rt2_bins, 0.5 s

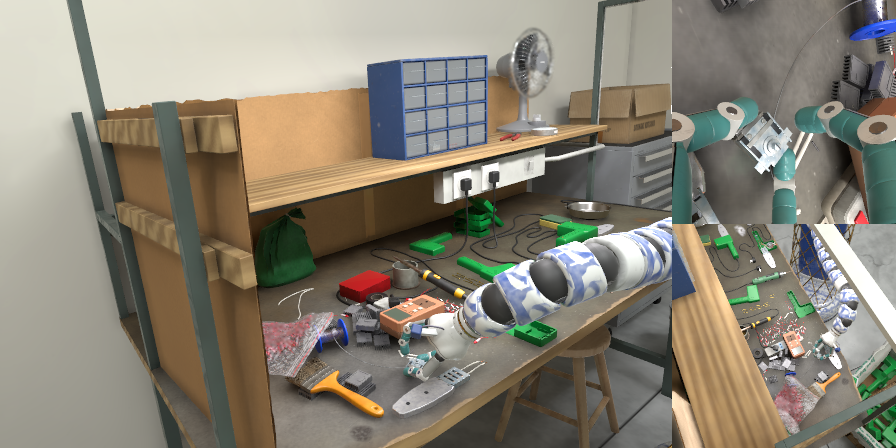R 831 245 29, 67 -34 -67, -12 -93 35, 35, tips 0 -30 146, 15 9 143, -25 15 146. Camera 796 1071 555, 19 -94 -27, -98 -17 -9

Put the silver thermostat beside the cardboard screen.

0 128 128 128 128 128 128 176 128 117 130 131 130 129 121 136 130
